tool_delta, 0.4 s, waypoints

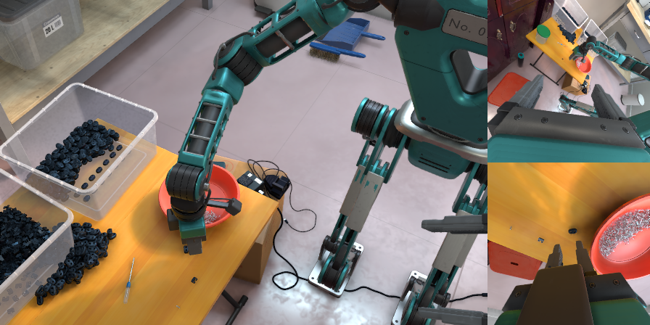R -100 903 547, 0 100 0, -19 0 98, 29. L 236 528 283, -67 63 39, 14 -41 90, 94. Camera 954, 1 76 65, 100 -1 0

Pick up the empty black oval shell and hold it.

R529510481500500503500 L500500500
